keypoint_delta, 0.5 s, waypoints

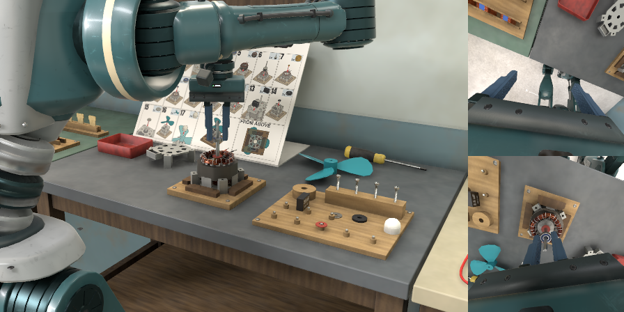R -31 309 1061, 0 100 -1, -100 0 3, 21. L -416 190 1143, 0 100 0, 94 0 -35, 110. Base. Camera 435, 0 32 95, 100 -1 0

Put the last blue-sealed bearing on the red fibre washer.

R500530499495500502504500501 L500500500
